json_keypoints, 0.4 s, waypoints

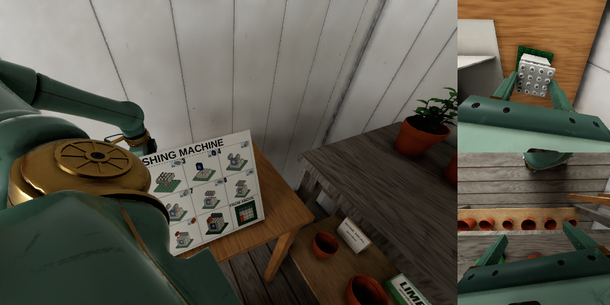R 430 -227 1017, 0 0 -100, 0 100 0, 110. L 165 609 859, 1 0 -100, 42 91 1, 63. Base. Head 55 42. Camera 127 69 1347, 43 61 -67, 82 -57 0
{"right": {"points": [430.3, -227.1, 1137.0, 430.2, -292.1, 1017.0, 430.2, -162.1, 1017.0]}, "left": {"points": [164.0, 608.4, 979.0, 182.4, 646.3, 859.2, 147.9, 571.0, 858.8]}, "base": [0.0, 0.0, 0.000], "head": [0.959, 0.732]}

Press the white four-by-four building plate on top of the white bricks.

{"right": {"points": [430.3, -227.0, 1137.0, 430.2, -292.0, 1017.0, 430.2, -162.0, 1017.0]}, "left": {"points": [166.4, 606.6, 965.1, 181.8, 639.1, 845.0, 152.1, 572.7, 845.3]}, "base": [0.2, -0.1, 0.000]}
